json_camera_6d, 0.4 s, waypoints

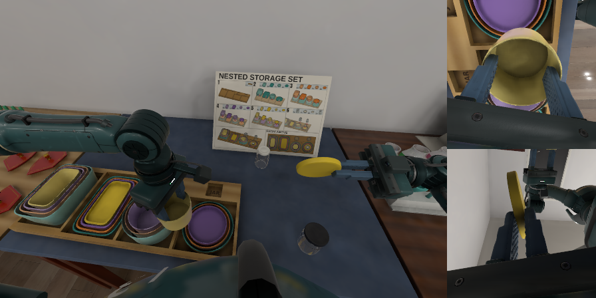R 253 45 401, -100 -3 4, -5 88 -48, 10. L -116 130 415, 1 72 69, -39 64 -66, 55. Base. Head 8 43. Camera 517, 0 -73 -68
{"right": {"position": [0.253, 0.045, 0.401], "rotation": [0.023, 0.480, 0.877, -0.047, 0.876, -0.479], "gripper": 0.010}, "left": {"position": [-0.116, 0.130, 0.415], "rotation": [0.920, 0.262, -0.291, -0.392, 0.637, -0.664], "gripper": 0.055}, "base": [0.000, 0.000, 0.000], "head": [0.136, 0.752]}

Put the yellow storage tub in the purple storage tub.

{"right": {"position": [0.253, 0.045, 0.400], "rotation": [0.055, -0.308, 0.950, 0.012, 0.952, 0.307], "gripper": 0.000}, "left": {"position": [-0.195, 0.117, 0.434], "rotation": [0.920, 0.269, -0.287, -0.393, 0.634, -0.666], "gripper": 0.066}, "base": [0.000, 0.000, 0.000], "head": [0.139, 0.752]}
